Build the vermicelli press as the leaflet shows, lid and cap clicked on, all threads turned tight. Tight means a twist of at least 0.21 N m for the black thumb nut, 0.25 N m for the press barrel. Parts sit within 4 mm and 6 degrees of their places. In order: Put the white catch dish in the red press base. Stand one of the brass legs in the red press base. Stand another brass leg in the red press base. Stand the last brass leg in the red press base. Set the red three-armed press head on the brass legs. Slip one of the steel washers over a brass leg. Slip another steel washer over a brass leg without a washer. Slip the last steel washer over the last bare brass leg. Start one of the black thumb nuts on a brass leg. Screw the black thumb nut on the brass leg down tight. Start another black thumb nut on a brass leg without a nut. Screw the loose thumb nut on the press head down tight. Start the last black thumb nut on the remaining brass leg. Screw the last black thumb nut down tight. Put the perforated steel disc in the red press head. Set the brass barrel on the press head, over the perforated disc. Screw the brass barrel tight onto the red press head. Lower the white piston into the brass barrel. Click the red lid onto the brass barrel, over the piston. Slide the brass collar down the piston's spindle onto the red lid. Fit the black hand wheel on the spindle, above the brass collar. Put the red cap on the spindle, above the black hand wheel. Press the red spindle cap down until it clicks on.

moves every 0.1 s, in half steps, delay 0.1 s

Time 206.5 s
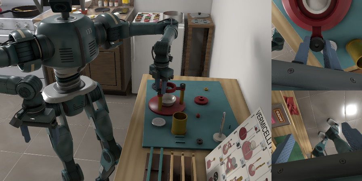C530 R417651424499600499401499513096e343590436 L527656515500600499560499420026e544600590

L500500500499608498500
L500500500499606498500e501496502
L500500500499608498500
L500498500501606497500
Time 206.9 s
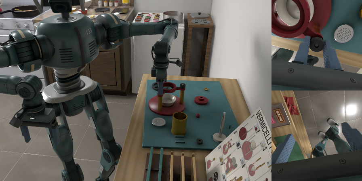C530 R417651424499600499401499513096e343590436 L527656515501600498485499401026e544600590

L500498500502606499500
L500498500502608499500
L500498500502606499500e502496499
L500498500502606499500
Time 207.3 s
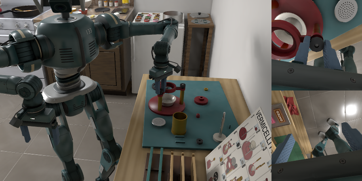C530 R417651424499600499401499513096e343590436 L527656515501600498419499442026e544600590

L500498500501600497510
L500498500501562497508
L500500500502522499500
hold
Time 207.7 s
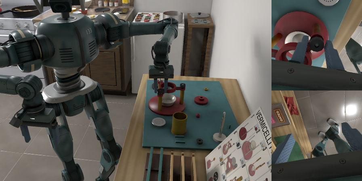C530 R417651424499600499401499513096e343590436 L527656515501600498400501504034e544600590

L500500500500500500500
hold
hold
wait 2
L500500500500456500500
